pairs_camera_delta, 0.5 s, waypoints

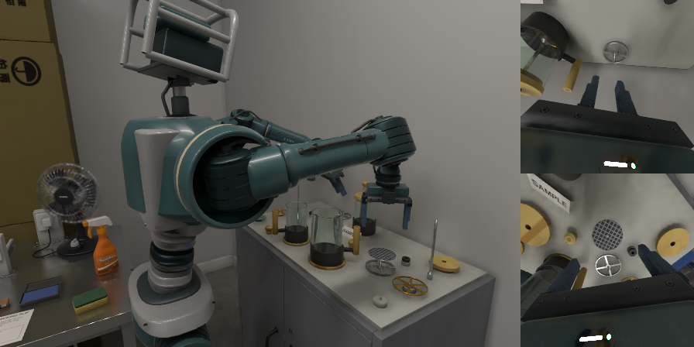R 372 150 919, 2 97 24, 97 3 -22, 105. L 319 70 1214, 51 79 33, -27 -22 94, 30. Base. Camera 487, -2 -97 -23

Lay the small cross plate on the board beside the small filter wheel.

R: position x=+6 y=+62 z=+23 rotation rx=-0.7 ry=+0.2 rz=-0.2 | L: position x=+21 y=+55 z=+31 rotation rx=+0.5 ry=-0.7 rz=-1.5 | base forward=+0 left=+0 turn_left=+0.0
